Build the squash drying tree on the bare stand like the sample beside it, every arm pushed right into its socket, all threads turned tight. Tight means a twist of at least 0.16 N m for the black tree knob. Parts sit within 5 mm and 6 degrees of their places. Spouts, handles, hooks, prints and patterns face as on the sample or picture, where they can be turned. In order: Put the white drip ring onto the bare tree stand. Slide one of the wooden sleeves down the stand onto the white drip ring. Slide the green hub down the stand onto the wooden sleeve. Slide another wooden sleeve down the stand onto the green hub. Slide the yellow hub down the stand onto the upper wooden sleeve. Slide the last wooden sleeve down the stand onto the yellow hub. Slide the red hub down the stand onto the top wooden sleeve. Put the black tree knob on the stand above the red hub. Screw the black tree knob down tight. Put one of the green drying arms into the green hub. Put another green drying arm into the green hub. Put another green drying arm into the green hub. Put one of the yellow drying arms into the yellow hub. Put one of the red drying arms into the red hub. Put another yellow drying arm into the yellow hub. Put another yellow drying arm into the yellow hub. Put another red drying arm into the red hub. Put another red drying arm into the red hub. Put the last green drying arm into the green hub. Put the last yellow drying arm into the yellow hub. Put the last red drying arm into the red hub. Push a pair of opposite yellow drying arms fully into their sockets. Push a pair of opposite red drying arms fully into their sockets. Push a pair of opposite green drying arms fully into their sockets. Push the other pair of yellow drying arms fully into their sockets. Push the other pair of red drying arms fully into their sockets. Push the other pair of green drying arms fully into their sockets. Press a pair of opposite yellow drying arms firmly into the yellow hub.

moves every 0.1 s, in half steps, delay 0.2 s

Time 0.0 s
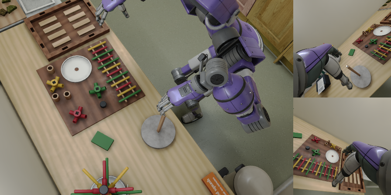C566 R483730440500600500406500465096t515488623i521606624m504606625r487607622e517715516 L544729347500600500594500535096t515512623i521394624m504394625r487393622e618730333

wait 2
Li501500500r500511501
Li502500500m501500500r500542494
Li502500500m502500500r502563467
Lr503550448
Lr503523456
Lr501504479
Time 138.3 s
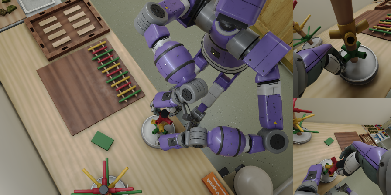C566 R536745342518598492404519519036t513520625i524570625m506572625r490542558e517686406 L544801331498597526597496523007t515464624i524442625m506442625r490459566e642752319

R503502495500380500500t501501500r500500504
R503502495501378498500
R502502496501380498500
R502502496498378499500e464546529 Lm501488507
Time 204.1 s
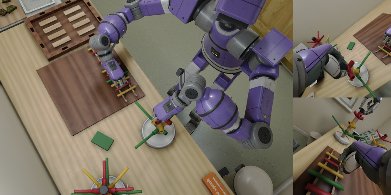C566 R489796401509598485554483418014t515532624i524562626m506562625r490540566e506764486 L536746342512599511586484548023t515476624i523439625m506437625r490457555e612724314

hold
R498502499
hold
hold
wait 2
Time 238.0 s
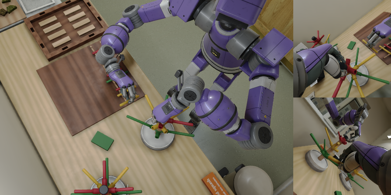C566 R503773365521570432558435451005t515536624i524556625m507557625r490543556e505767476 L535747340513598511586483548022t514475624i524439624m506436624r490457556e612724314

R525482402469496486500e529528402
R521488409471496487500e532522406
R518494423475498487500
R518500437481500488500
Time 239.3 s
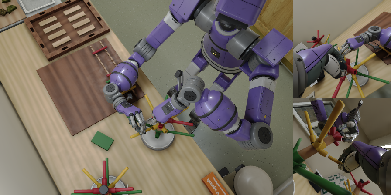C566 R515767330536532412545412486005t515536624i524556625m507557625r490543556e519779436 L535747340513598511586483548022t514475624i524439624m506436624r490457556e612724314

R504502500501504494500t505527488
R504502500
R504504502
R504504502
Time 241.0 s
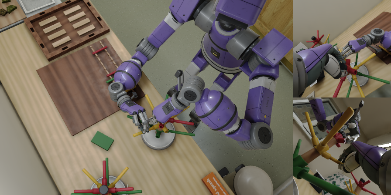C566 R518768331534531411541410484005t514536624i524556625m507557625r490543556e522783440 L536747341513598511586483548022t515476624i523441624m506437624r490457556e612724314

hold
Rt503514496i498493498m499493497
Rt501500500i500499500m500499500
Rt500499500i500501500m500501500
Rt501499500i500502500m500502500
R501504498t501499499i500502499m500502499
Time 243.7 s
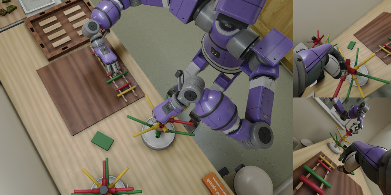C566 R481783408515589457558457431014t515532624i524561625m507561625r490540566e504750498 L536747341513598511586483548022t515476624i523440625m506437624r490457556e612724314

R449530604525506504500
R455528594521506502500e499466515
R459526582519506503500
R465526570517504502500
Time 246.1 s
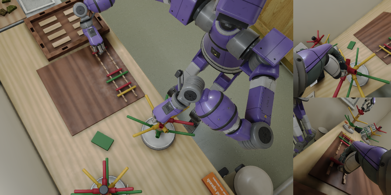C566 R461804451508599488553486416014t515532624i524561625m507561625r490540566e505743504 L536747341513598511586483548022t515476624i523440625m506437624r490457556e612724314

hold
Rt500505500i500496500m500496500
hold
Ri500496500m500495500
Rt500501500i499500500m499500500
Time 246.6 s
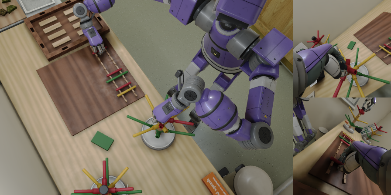C566 R461804450508599488553486416010t515534624i524559625m507559625r490540566e505744503 L536747341513598511586483548022t515476624i523440625m506437624r490457556e612724314

Rt501511496i499496498m499496497r500500499
Rt502521491i498491496m499491495r500500497
Rt503527488i498487495m499487494
Rr500500497
R502488496r500500497
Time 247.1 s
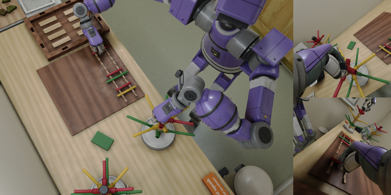C566 R461804451508599488553486416006t515536624i523558625m506558625r490540564e505744503 L536747341513598511586483548022t515476624i523440625m506437624r490457556e612724314

R505466496
R521454482497498494500r500500497
R553456456491496484500e503474515
R578462435484492478500r500501497
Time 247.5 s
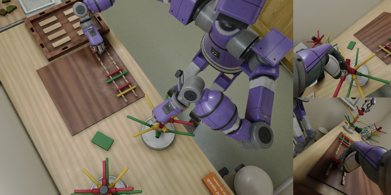C566 R461801450508599488553486417005t515537624i524558625m506558625r490541561e505742505 L536747341513598511586483548022t515476624i523440625m506437624r490457556e612724314

R588464429484492475500
R589462425483492473500
R589460422484490471500r500501499
R588456420484490471500e499528488
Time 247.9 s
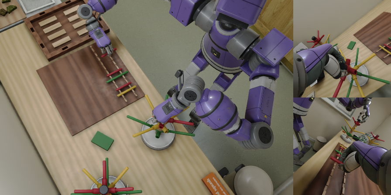C566 R476792438521596480554472421005t515537624i524558625m506558625r490541557e506738507 L536747341513598511586483548022t515476624i523440625m506437624r490457556e612724314

R586452419484490471500e497534480
R581452420484490471500e498544474
R581448416482488470500e497556462
R578448417485488469500e495560450
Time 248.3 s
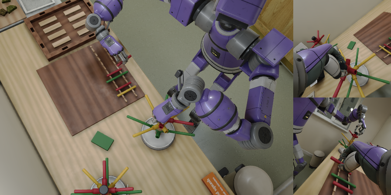C566 R496783422541587472552453429005t515537624i524558625m506558625r490542556e506743505 L536747341513598511586483548022t515476624i523440625m506437624r490457556e612724314

R574444417485488469500e495560441
R572444416486486467500e494560429
R569444412485486465500e496560418
R564446409486486463500
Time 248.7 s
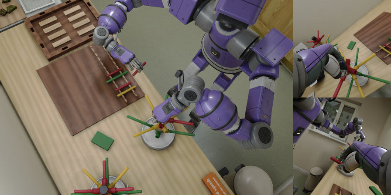C566 R513771404562572468545434440005t515537624i524558625m506558625r490542556e505755495 L536747341513599511586483548022t515476624i523440625m506437624r490457556e612724314

R563448407487484461500t502524490i498487495r499501499
R559454407488484462500
R549464411489486465500
R544472417491488466500e538548394
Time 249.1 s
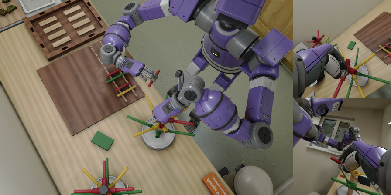C566 R529758385582549470532418452005t515537624i524558625m506558625r490543556e505768475 L536747341513599511586483548022t515476624i523440625m506437624r490457556e612724314

R534484427494490469500e545540406
R524494438495492475500e545534420
R515502451494494481500e538524436
R508504468497496489500e526514459
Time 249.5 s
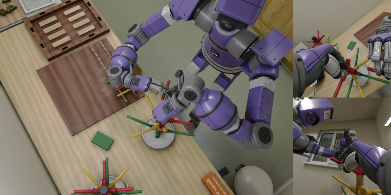C566 R539751368594526477515410460005t514537624i524557625m506558625r489543556e512777453 L536747341513599511586483548022t515476624i523440625m506437624r490457556e612724314

R503502486e510502485
Re503500499
R498502499500502500500
hold
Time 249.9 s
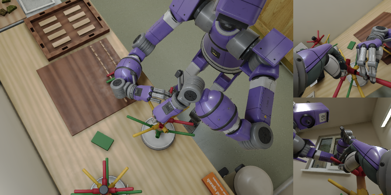C566 R541750361596517480508408463005t514537624i524557625m506558625r489543556e518780444 L536747341513599511586483548022t515476624i523440625m506437624r490457556e612724314

R496500498503500499500
R496500495505500498500
R495500493505502498500
R495502493
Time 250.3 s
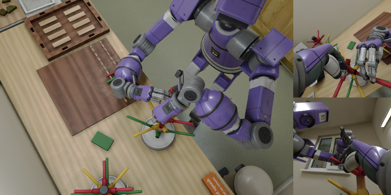C566 R541750361596517479508408462005t514537624i524557625m506558625r489543556e518780444 L536747341513599511586483548022t515476624i523440625m506437624r490457556e612724314

R496504491
R497504489
R498504492
Li499507497m500509498
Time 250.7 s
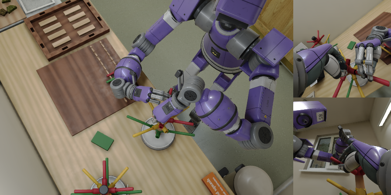C566 R540751360596517479507409460005t514537624i524557625m506558625r489543556e517780443 L536747341513599511586483548022t515476624i523440625m506437624r490457556e612724314

R497502496 Lt501471489
hold
hold
hold
R498504492
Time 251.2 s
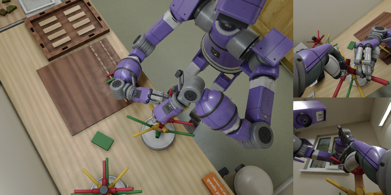C566 R540751359596517479507409460005t515537624i524557625m506558625r489543556e517780443 L536747341513599511586483548022t514475623i523440624m506436624r490457556e612724314

R496504486
R494506486
R494506486i497487494m500487493
R495506488503500499500
hold
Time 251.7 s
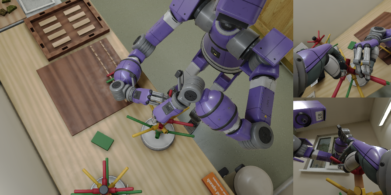C566 R540751358596517479507409460005t516537624i524557625m506558625r489543556e517780441 L535747340513599511586484548022t514474623i523439625m506435625r490457556e612724314

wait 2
Rt500513496i498493498m498494497
Rt499500500i500499500m500499500
Rt500499500i500501500m500501500
Rt499499500i500501500m501501500
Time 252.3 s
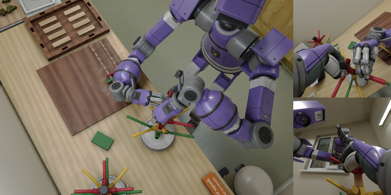C566 R540751358597516480507409460006t517537624i525558625m508558625r489543556e517779440 L535747340513599510586484548022t513474623i523439625m506435625r490457556e612724314

Rt499498499i500502499m500502499
Lt503472491m499511497
hold
Rt500499500r500499502
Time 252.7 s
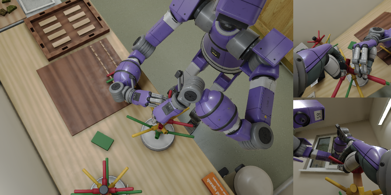C566 R540752357596517479507409459011t516534624i525560625m508561625r489543556e517779440 L535747340513599511586484548022t513474623i523439625m506435625r490457556e612724314

R489498503t500499501i499500501m499500501r500499505
R471494512t499499501i499501501
R455490530504504509500r501499505
R447492558510512523500m499500500r501499505e453476572
R445506577516518533500e449470604
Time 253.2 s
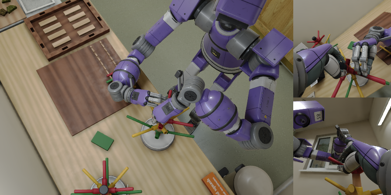C566 R537751358596517479507409459014t516532624i524561625m507561625r489542560e516779440 L535747340513599511586484548022t513474623i523439625m505435624r490457556e612724314

R443530587521520538500r500499503e459468616
R444552579522518539500e471466602
R444566568524514540500e475462586
R442576558526512541500r500500501
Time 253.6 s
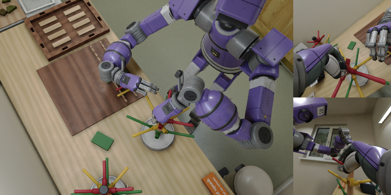C566 R525754372588539472521417448014t515532624i524561625m506561625r490541565e507773460 L535747340513599511586483548022t514474623i523439625m505435624r490457556e612724314

R443580549526510541500
R441582543527508544500
R441580539527506544500
R443576535526504541500 Lt504472490
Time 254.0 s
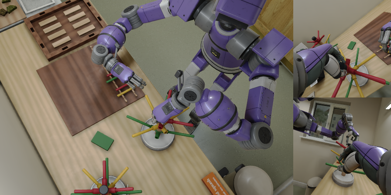C566 R513770385569568474537437432014t515532624i524561625m506561625r490540566e503765475 L535747340513599511586483548022t514474623i523439625m505435624r490457556e612724314

R449568532524504535500
R458562528520504531500
R466552521515502526500
R474544515513502523500
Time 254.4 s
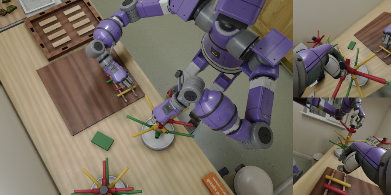C566 R500787394545588487549463421014t515532624i524561625m506561625r490540566e501760480 L535747340513599511586483548022t514474623i523439625m505435624r490457556e612724314

R481534510509502516500e497490505
R490526506506500510500
R495512502503500506500
hold
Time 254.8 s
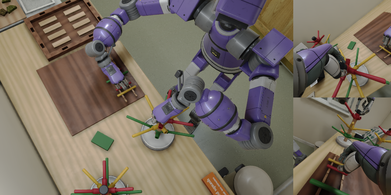C566 R494797398530595495552479417014t515532624i524561625m506561625r490540566e501758482 L535747340513599511586483548022t514474623i523439625m505435624r490457556e612724314

R498500499500500500500
hold
hold
R501512498
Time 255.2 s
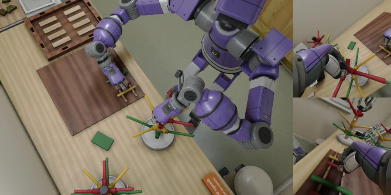C566 R493799399527596496553482417014t515532624i524561625m506561625r490540566e500758482 L535747340513599511586483548022t514474623i523439625m505435624r490457556e612724314

R499524497
R499530497
R499526497
R500516500
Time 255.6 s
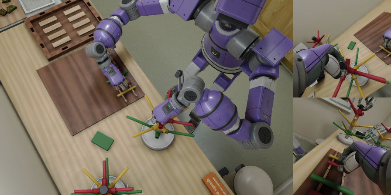C566 R493801398528596496553482417014t515532624i524561625m506561625r490540566e501759481 L535747340513599511586483548022t515474623i523439625m505435624r490457556e612724314

hold
Rm500501500
hold
Rt500503500i500498500m500498500
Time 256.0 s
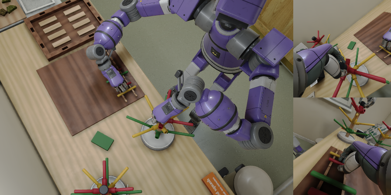C566 R493804398528596496553481417014t515532624i524561625m506561625r490540566e501760481 L535747340513599511586483548022t515474623i523439625m505435624r490457556e612724314

Rt500505500i500495500m500496500
Rt500505500
Rt499500500i500495500m500498500
Rt500506498i499498499m500498499
Rt502517494i498493497m499493497r500500497
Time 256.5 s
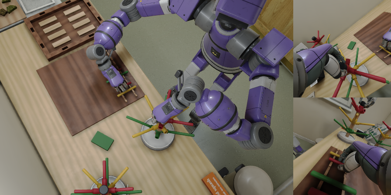C566 R493804398528596496553481417009t515535625i524558626m506558625r490540566e501760481 L535747340513599511586483548022t515474624i523439625m505436624r490457556e612724314

Rt503527488i497489495m499489494
Rt504528488i498487495m499487494r500500497
R499498497t503527488r500500497
R499480497499500502500r500500497
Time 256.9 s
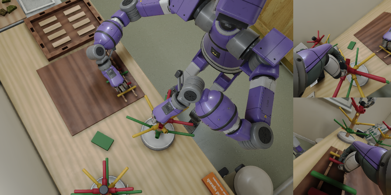C566 R493804398528596496553482417006t515537624i523557625m506558625r490541564e501760481 L535747340513599511586483548022t515474624i523439625m505436624r490457556e612724314

R500458496495502502500m499487493r500500497
R503440481480510503500t503526489r500500497
R509432462466518505500
R514428444458524507500r500501497
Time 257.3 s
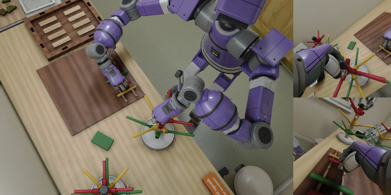C566 R493800398527596494552481417005t515537624i525557625m506558625r490541560e501759482 L535747340513599511586483548022t515474624i523439625m505436624r490457556e612723314

R517428430455526508500e512508520
R520426420453526507500e512516507
R520428415451524508500i496487494r500501499
R524430416451524508500 Lt501472490
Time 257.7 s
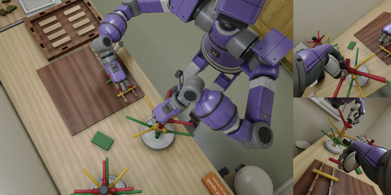C566 R495785386519592464541460418005t515537624i525557625m506558625r490541557e503759488 L535747340513599511586483548022t515474624i523439625m505436624r490457556e612724314

R527432419451524508500
R531434424451522508500
R535434430452520506500
R539438439454516505500
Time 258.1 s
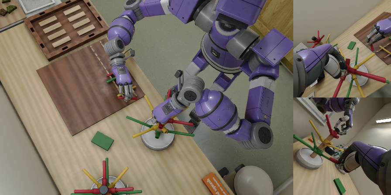C566 R500769367505574433530435430005t515537624i523558625m506557625r490542556e507766484 L535747340513599511586483548022t515474624i523439625m505436624r490457556e612724314

R539446448459514505500
R538456459464512504500
R537466468470510502500
R534482475477508501500
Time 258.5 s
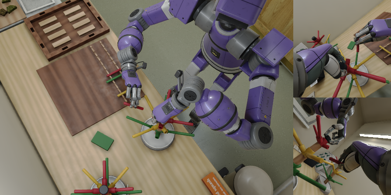C566 R507755354492549413526417451005t515537624i523558625m506557625r490542556e513776476 L535747340513599511586483548022t514474624i523439625m505436624r490457556e612724314

R528494481483506502500
R515500490
R505502496497502501500
hold
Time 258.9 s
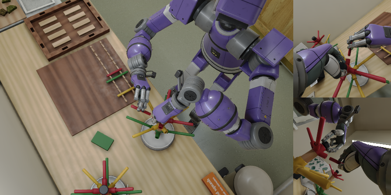C566 R514749348486532406525410465005t515537624i523558625m506557625r490542556e521784469 L535747340513599511586483548022t514474623i523439625m505436624r490457556e612724314

hold
R504500497502494501500
R505502496504490502500
R502504496504492502500t502525489r500501500
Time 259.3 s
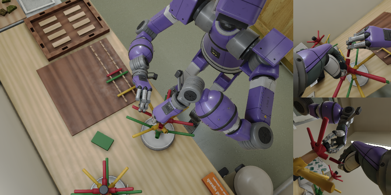C566 R515750347485531406525409466005t515537624i523558625m506557625r490542556e522785468 L535747340513599511586483548022t514474623i523439625m505436624r490457556e612724314

R504504497
R508504498
R508504498
hold
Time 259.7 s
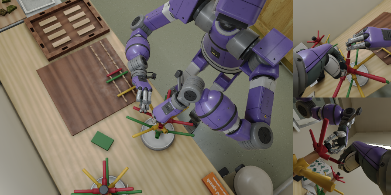C566 R516750347489532406527410466005t515537624i523558625m506557625r490543556e515779470 L535747340513599511586483548022t514474623i523439625m505436624r490457556e612724314

R501502498
hold
hold
R506504497
R509504496
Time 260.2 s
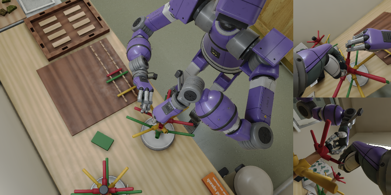C566 R517750347489532406527410466005t514537624i523558625m506558625r490543556e517781469 L535747340513599511586483548022t514474623i523439625m505436624r490457556e612724314

R512506495
R514506496
R512506495
R509506496
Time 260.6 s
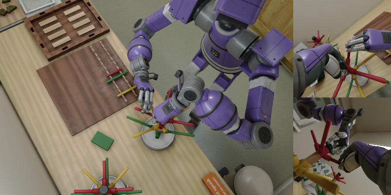C566 R518751346489532406527410466005t513537624i522557625m505558625r490543556e518782469 L536747340513599511586483548022t514475624i523439624m505436624r490457556e612724314

hold
hold
hold
Rt502513496i500493498m500493497 Lt504462483i498512496m500515495
Rt499500500i500499500m500499500 Lt504460482i498513496
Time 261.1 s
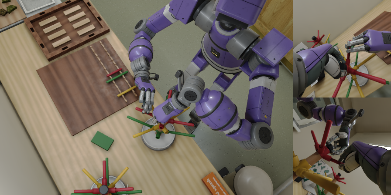C566 R518751346489532406527410466005t513537624i522557625m505558625r490543556e519783468 L536747340513599511586483548022t514475624i523440624m505436624r490457556e613724314

Rt500499500i500501500m500501500 Lt504459481m500516494
Rt501499500i499502500m500502500
Rt502499500i500502500m500502500
Ri500502500
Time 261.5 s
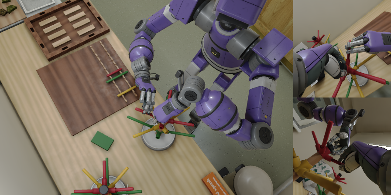C566 R519751346489532406527410466009t511535624i523559625m505559625r490543556e520783468 L536747340513599511586483548021t513475623i523440625m505436624r490457556e613724314

hold
Rt500498500r500499501
R496496512t501498500r500498505
R496488534503500499500i501500500m501501500r500499505
R486492552511496501500t502499500r500499505
R470504557525486504500r500499505
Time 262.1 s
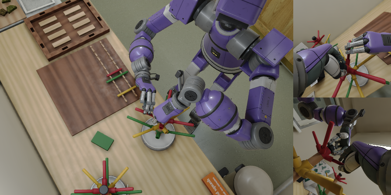C566 R519751347489532406528410466013t513533624i522561625m505561626r490542558e520783469 L536747340513599511586484548021t514475623i523440625m505436624r490457556e613724314

R454518553539480507500r500499504 L497508501
R445532552547478509500r500499503 L497502501t505460481i498514494
R445542548550478508500 L499498502501500498500
R446550546554478508500 L500494500499500502500
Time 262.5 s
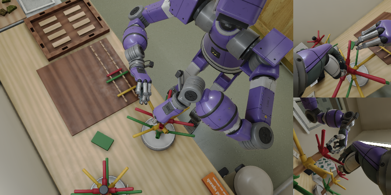C566 R514752358496547412533418454014t515532624i523561625m506562626r490541564e510771481 L536747340513599511586483548021t514474623i523440625m505436624r490457556e612724314

R446556546554480508500 L502492501498508504500
R448562552555482507500 L502490501497522505500t504461482m500519492
R452566556556486505500 L501490503499536506500
R452572561559490504500 L503492504499550506500
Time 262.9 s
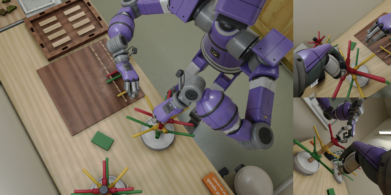C566 R503763369504577436547442433014t515532624i523561625m506562626r490540566e502759485 L536746340511599509587486546021t514473623i523439625m505435625r490457556e613724314

R454576566558492501500 L503492504499560506500t503463482i498518493m501520491
R458576575557494499500 L504492502501566507500
R463570578554498497500 L504492502502568505500
R469564581551500493500 L504492502501572503500
